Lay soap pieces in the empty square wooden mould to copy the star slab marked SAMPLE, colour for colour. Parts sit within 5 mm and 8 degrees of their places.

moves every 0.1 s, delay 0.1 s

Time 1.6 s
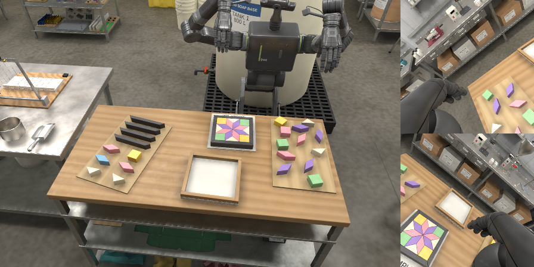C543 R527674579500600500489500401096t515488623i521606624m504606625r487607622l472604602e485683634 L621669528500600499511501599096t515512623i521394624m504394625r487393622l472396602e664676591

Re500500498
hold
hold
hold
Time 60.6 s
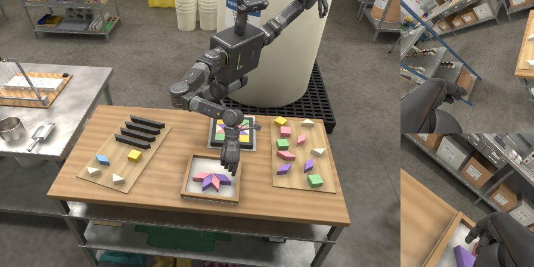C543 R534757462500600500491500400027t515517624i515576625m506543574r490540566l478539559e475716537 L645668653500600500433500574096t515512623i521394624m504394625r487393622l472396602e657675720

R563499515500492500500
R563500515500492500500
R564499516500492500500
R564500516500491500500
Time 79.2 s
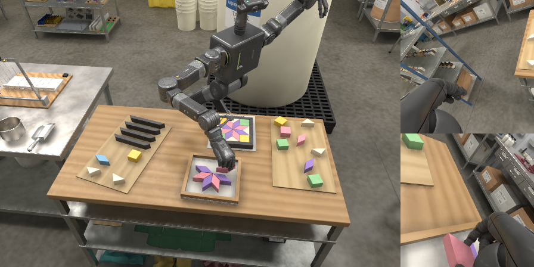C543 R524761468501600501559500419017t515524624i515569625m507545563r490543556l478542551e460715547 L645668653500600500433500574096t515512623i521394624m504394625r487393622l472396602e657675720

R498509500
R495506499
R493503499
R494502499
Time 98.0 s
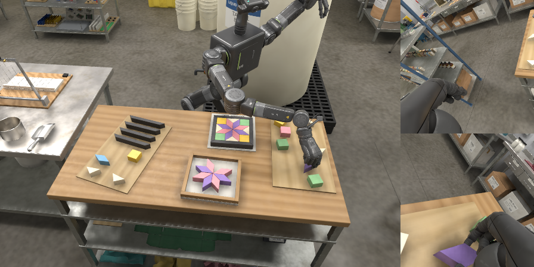C543 R621771480500600500547500412017t515525624i515569625m506543567r490540560l479540554e536722532 L645669653500600500433500574096t515512623i521394624m504394625r487393622l472396602e657675720

R499492500m500500497r500501498l500500498
R499481500
R493467500
R481458500m500501499r499501499l500501499e480481494
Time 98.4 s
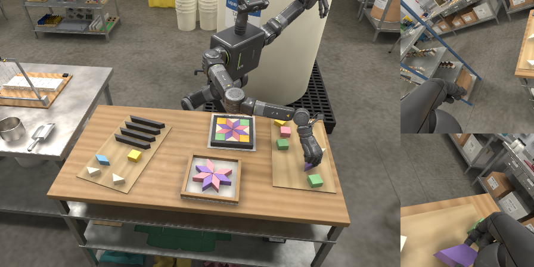C543 R621767480500600500547500412017t515525624i515569625m506544564r491541558l479540552e536721532 L646669653500600500433500574096t515512623i521394624m504394625r487393622l472396602e657675720

R464462499500499500500e464482490
R449475499500498500500e447489490
R438489498501497500500m500501499r500501499
R434496498501497500500
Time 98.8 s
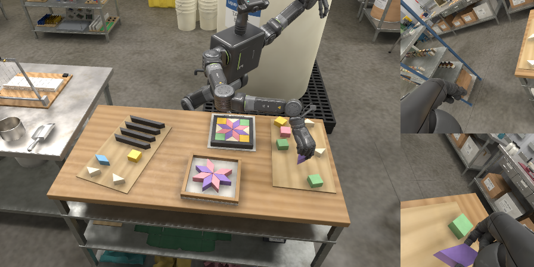C543 R607755480500600499548499412017t515525624i515569625m506545563r490542557l478541551e524715529 L646669653500600500433500574096t515512623i521394624m504394625r487393622l472396602e657675720

R434499498501497500500
R434500499500497500500
R434499499500497500500
R434500499501497500500
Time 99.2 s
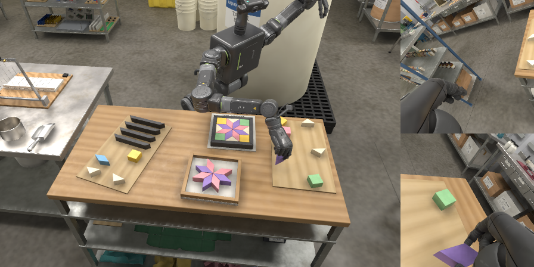C543 R582755479500600499551499414017t515525624i515569625m506545562r490542556l478542551e499716529 L645669653500600500433500574096t515512623i521394624m504394625r487393622l472396602e657675720

R435500498501497500500
R435499498
R435499498500497501500
R435498499500497501500
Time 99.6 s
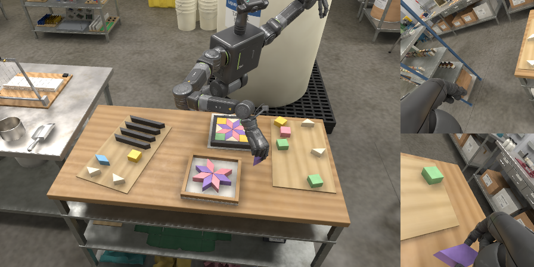C543 R558755478500600500554500416017t515525624i515569625m506545562r490542556l478542551e478717535 L645669653500600500433500574096t515512623i521394624m504394625r487393622l472396602e657675720

R436499499500497500500
R435499499501497500500
R439500498
R444502498500498500500
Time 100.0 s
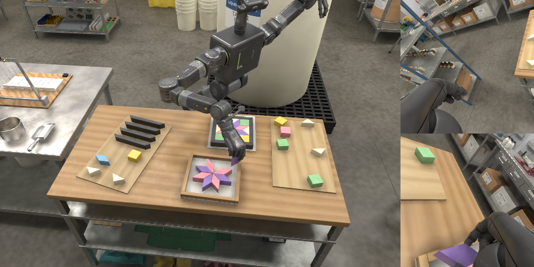C543 R533755478500600500558500418017t515525624i515569625m506545562r490542556l478542551e461715546 L645668653500600500433500574096t515512623i521394624m504394625r487393622l472396602e657675720

R458507499
R473511499500499501500
R487511500
hold
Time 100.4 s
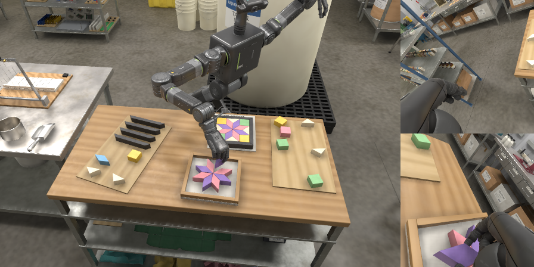C543 R518758477500600500559500419017t515525624i515569625m506545562r490542556l478542551e452713554 L645668653500600500433500574096t515512623i521394624m504394625r487393622l472396602e657675720

R500501500
hold
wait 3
R503499500
hold
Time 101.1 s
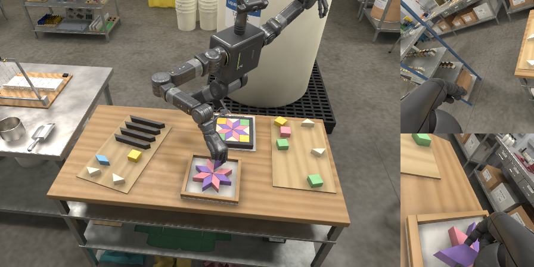C543 R517759477500600500559500419017t515525624i515569625m506545562r490542556l478542551e451713555 L645668653500600500433500574096t515512623i521394624m504394625r487393622l472396602e657675720

hold
hold
R501505500
R501511500
R500513499500499500500
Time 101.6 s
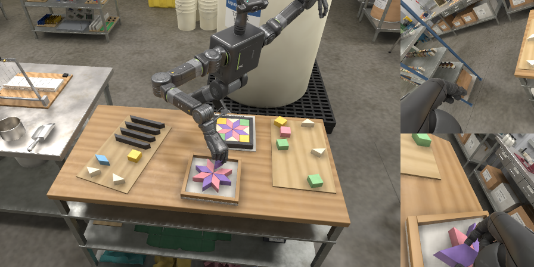C543 R518760477500600500559500419017t515525624i515569625m506545562r490542556l478542551e451714554 L645668653500600500433500574096t515512623i521394624m504394625r487393622l472396602e657675720

R500510498
R498506496
R497503494
R497501494
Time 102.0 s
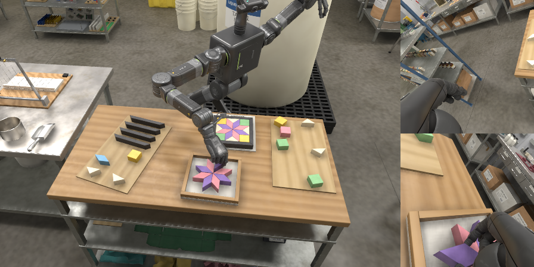C543 R517764476500600500560500420017t515525624i515569625m506545562r490542556l478542551e452714554 L645668653500600500433500574096t515512623i521394624m504394625r487393622l472396602e657675720

R498501495t500509498i502491498
Rt500503500i501497500
Rt500499500i500501500
Rt500499500i499501500
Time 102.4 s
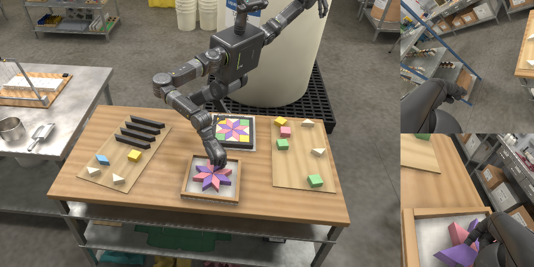C543 R516765474500600500560500420018t515524624i515569625m506545562r490542556l478542551e452714554 L645668653500600500433500574096t515512623i521394624m504394625r487393622l472396602e657675720

Rt500498500i499502500
Rt500498500i500502500
Rt500495500i500505500m500499503r500499502l500499501
Rm500499506r500497503l501497503
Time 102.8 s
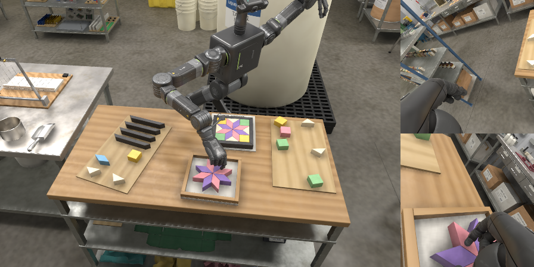C543 R516765474500600500560500420021t515522624i514572625m506545562r490542556l478542551e452714554 L645668653500600500433500574096t515512623i521394624m504394625r487393622l472396602e657675720

Rr500499506l500498505
Rm500500506r500500504l500499503
R501498500t500499500m500500506r500499503l500500502
R501492500m500499505r500500502l501500502
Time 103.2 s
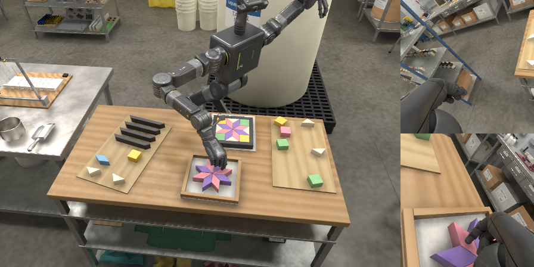C543 R516765474500600500560500420027t515518624i514576625m506544569r490540562l478539555e452714554 L645668653500600500433500574096t515512623i521394624m504394625r487393622l472396602e657675720

R501486500m500500502r500500502
R501487501m500500501r500500502l500500502
R501492501r500500502l500500502
hold
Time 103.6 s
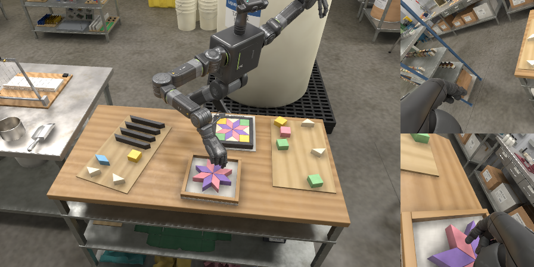C543 R516761474500600500560500420027t515517624i515576625m506544574r490540565l479539558e452714554 L645668653500600500433500574096t515512623i521394624m504394625r487393622l472396602e657675720

hold
Rr500500501
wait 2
Rt500499500i501502500m500500501
Rt500493501i501509501m499501510
Rt500483501i504519501m498514535
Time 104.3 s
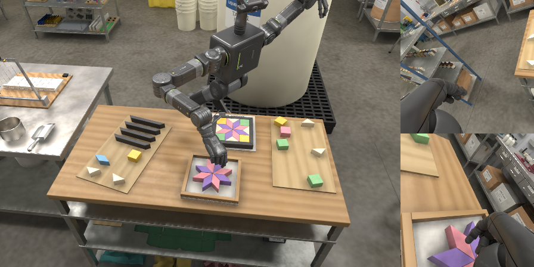C543 R516761474500600500560500420028t515517624i515577625m506544574r490540566l479539559e452714554 L645668653500600500433500574096t515512623i521394624m504394625r487393622l472396602e657675720

Rt500476500i506521500m499537547
Rt500478498i506518498m499557536
Ri505511498m502542515
Rm502526501
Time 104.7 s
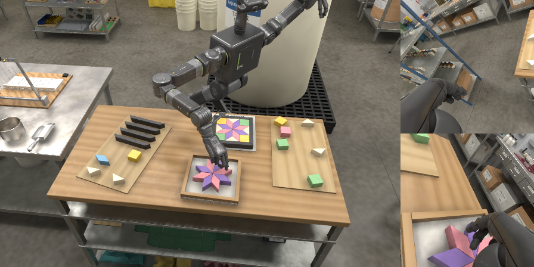C543 R516761474500600500560500420082t515493624i521601626m504580624r490540566l479539559e452714554 L645668653500600500433500574096t515512623i521394624m504394625r487393622l472396602e657675720

Rm501511499
hold
Rm500502500
R504497503t500508501i500496500m500495500
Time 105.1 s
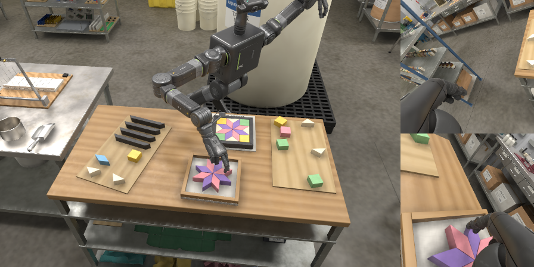C543 R516761474500600500560500420096t515488623i523604625m506606625r490540566l479539559e452714554 L645668653500600500433500574096t515512623i521394624m504394625r487393622l472396602e657675720

R512491511t500514501i500491500m500489500
R523486521t500515501i500490500m500488500
R535488532500499500500t500513500i501493499m500488500
R542493539500498500500t500506500i501492499m500488500
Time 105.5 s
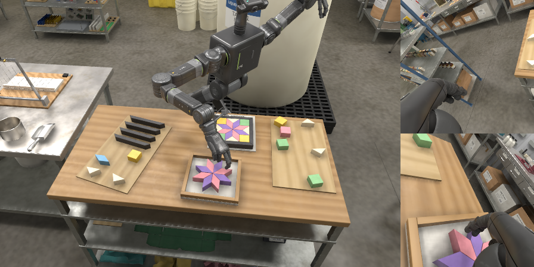C543 R520759478500600500560500420079t515501624i523594626m506596625r490540566l479539559e452714554 L645668653500600500433500574096t515512623i521394624m504394625r487393622l472396602e657675720

R546497542500498500500t500505500i500496500m500495500
R546499542500498500500i500495500m500496500
R546500542500497500500t500504500i500499500m500499500
R545500542501497500500t501500500
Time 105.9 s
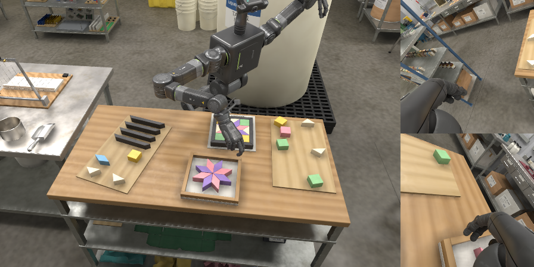C543 R536757493500600499561499421063t515509624i524587625m506586625r490540566l479539559e454714552 L645668653500600500433500574096t515512623i521394624m504394625r487393622l472396602e657675720

R545499542501497500500t500499500i500498500m500499500e519502482
R546500542501497500500t500499500e523502480
R546499542500497500500e529500478
R545500542500497500500
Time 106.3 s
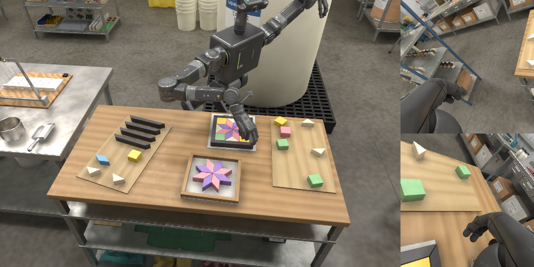C543 R553757509500600500564500423061t515509624i524585625m506585625r490540566l479539559e461715546 L645668653500600500433500574096t515512623i521394624m504394625r487393622l472396602e657674721

R545499542500497500500
R546500542
R545500542501497500500
R546499542
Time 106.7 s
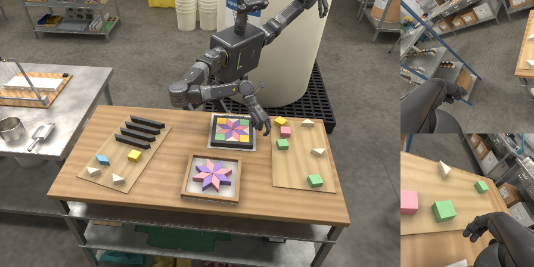C543 R570757525500600499567500426060t515509624i524584625m506585625r490540566l479539559e475716537 L645668653500600500433500574096t515512623i521394624m504394625r487393622l472396602e657675720

R545499542500497500500e557500482
R545499542500497500500e559499485
R544500542500497500500e562499490
R543503541500497500500e561502494
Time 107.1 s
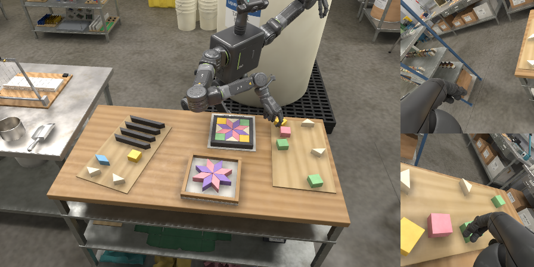C543 R587757541500600500570500428060t515509624i524584625m506585625r490540566l479539559e496717530 L645669653500600500433500574096t515512623i521394624m504394625r487393622l472396602e657675720

R537510535e555505499
R527516526
R515519515
R505516506
